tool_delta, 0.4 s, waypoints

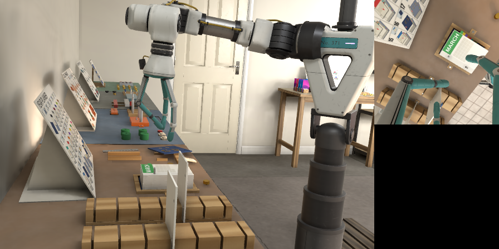R -83 231 1067, -8 100 -2, 98 9 19, 107, tips 0 23 184, 68 39 200, -68 39 200. Base. Camera 1222, 1 19 98, 100 -6 0

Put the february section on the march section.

R357506476558499500499t500500500i501500500m500500500 B500500500
